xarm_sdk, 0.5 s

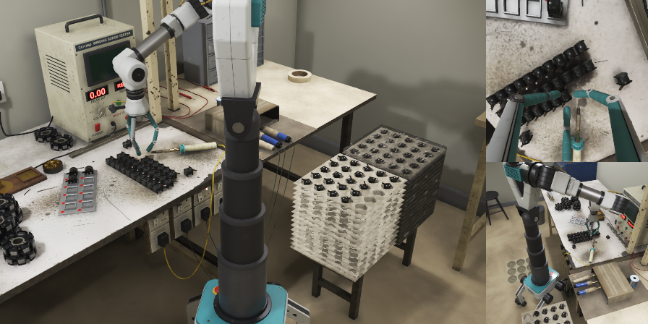R 399 -274 819, 0 0 -100, -8 -100 0, 31, tips 0 -22 199, 19 11 199, -20 11 199. Base. Camera -202 1388 1785, 12 -85 -51, -99 -14 0
arm.set_servo_cartesian([399.1, -273.6, 818.6, -179.9, 0.1, -4.4])
arm.set_gripper_position(152)
arm.move_thumb(0.0, -21.9, 199.5)
arm.move_index(18.7, 10.9, 199.2)
arm.move_middle(-19.5, 10.9, 199.5)
base.move(0.0, 0.0, 0.0)

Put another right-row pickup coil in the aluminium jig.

arm.set_servo_cartesian([394.3, -282.8, 785.0, -180.2, 0.2, -4.8])
arm.set_gripper_position(127)
arm.move_thumb(0.0, -20.5, 199.5)
arm.move_index(15.7, 9.4, 199.2)
arm.move_middle(-16.5, 9.4, 199.5)
base.move(-0.1, 0.1, 0.0)
